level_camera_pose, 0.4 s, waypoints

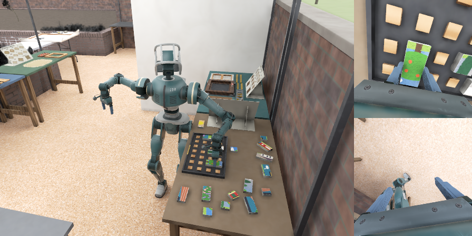R -580 938 1753, 1 100 1, -71 0 70, 110. L 254 1130 1315, 0 100 -1, 21 1 98, 49. Base. Camera 1983, -1 50 86, 100 1 0
R355735688501600501429500570110 L563783579500600499521501598049 B500500500

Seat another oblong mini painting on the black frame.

L563784579500600499521501598041
